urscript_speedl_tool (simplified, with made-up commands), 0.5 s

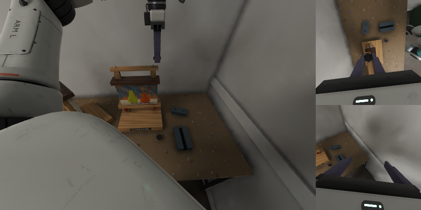R 296 106 -14, 42 77 49, 76 0 -66, 128. L -4 188 492, 0 100 0, 5 0 -100, 30. Base. Head 41 45. Camera 1347, 0 71 71, 100 0 0

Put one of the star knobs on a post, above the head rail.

right: speedl(in_tool([0.000, 0.000, 0.000, 0.00, 0.00, 0.00]), a=5)
right: rq_move(0)
left: speedl(in_tool([-0.031, 0.000, 0.017, 0.00, 0.00, 0.00]), a=5)
left: rq_move(254)
set_base([0.000, 0.000, 0.000])
set_head([0.00, 0.00])
